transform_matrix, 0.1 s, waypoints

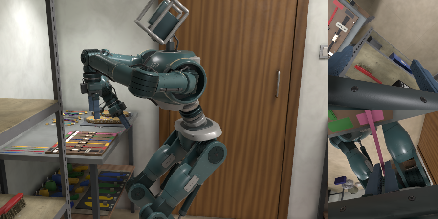R 199 -150 62, -47 24 -85, -45 -89 -1, 7. L 401 162 231, 0 0 -100, 0 100 0, 110. Base. Camera 582 1465 582, -33 -91 -26, -94 34 0
right matrix: 0.762 -0.450 -0.465 0.199 -0.381 -0.893 0.240 -0.150 -0.523 -0.005 -0.852 0.062; gripper: 0.007
left matrix: -1.000 0.000 0.000 0.401 0.000 1.000 0.000 0.162 0.000 0.000 -1.000 0.231; gripper: 0.110
base: 0.000 0.000 0.000

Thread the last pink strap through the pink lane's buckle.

right matrix: 0.792 -0.448 -0.414 0.208 -0.395 -0.894 0.213 -0.154 -0.466 -0.005 -0.885 0.055
base: 0.000 -0.001 0.001
